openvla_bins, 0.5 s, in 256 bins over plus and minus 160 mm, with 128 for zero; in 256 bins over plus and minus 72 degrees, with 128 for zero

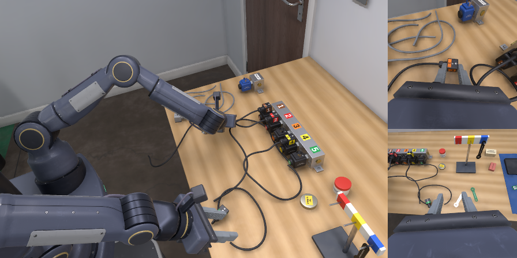R 69 212 655, 76 25 60, 37 60 -71, 46. L 126 -39 1181, 31 -6 95, 95 9 -31, 27. Camera 835, -15 -71 -69

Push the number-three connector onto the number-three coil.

128 128 128 128 128 128 106 128 129 129 128 128 128 106
